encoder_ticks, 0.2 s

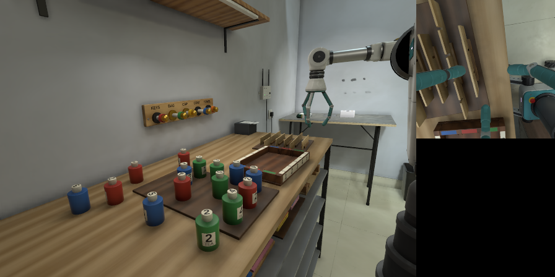R joints 37 101 -29 116 -81 88 56, 367 -433 126, 0 0 -100, -82 58 0, 71, tips 0 -40 200, 37 22 200, -37 22 200. Torso joints 278. Base. Camera 104 604 303, 65 -72 -23, -75 -66 -5
2467,3193,1714,3367,1125,3050,2680,71,0,-40,200,37,22,200,-37,22,200,278,0,0,2048

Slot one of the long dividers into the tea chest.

2458,3134,1747,3335,1089,3095,2535,50,0,-28,200,27,15,200,-27,16,200,278,0,0,2048
